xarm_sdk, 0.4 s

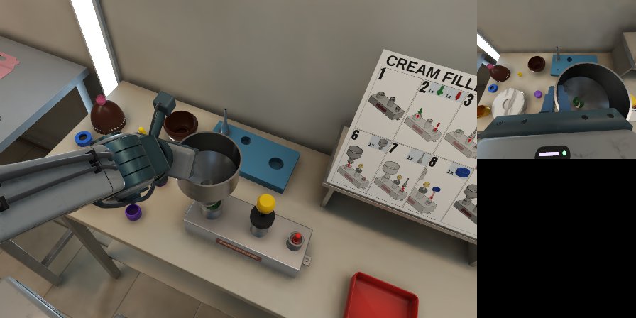R 501 23 271, 68 18 -71, 25 -97 -1, 7. Camera 219 -242 765, 53 26 -81, 51 -86 6
arm.set_servo_cartesian([501.0, 22.5, 270.6, -179.2, -44.9, 13.8])
arm.set_gripper_position(50)

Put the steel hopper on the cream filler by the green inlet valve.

arm.set_servo_cartesian([503.0, 20.6, 270.3, -180.2, -45.0, 14.6])
arm.set_gripper_position(0)
